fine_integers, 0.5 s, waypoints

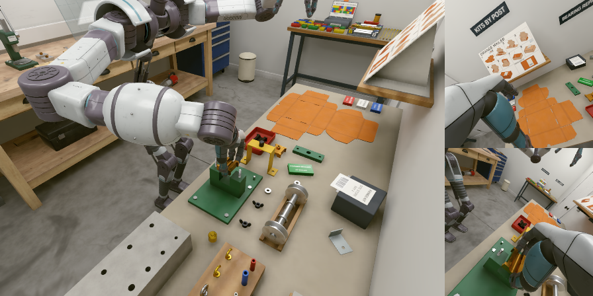R 657 -471 128, 2 -1 -100, 4 100 -1, 49, tips 21 22 153, 33 93 154, 9 90 154. L 659 164 462, 0 0 -100, -100 0 0, 119, tips 22 14 152, 30 -130 154, 6 -130 154. Base. Camera 875 -1007 656, -32 71 -63, 91 42 0
65725,-47127,12754,562,31223,-93,4916,2102,2194,15305,3334,9298,15428,866,9001,15415,65934,16355,46180,22188,-22198,58,11900,2151,1364,15191,2991,-12961,15359,582,-13013,15448,0,0,0

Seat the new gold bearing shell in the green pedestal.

65698,-47162,11761,554,31278,-141,3421,2268,4206,14927,3250,8348,15268,900,8194,15127,65920,16384,46185,22189,-22198,57,11900,2151,1364,15191,2991,-12961,15359,582,-13013,15448,-7,4,-4
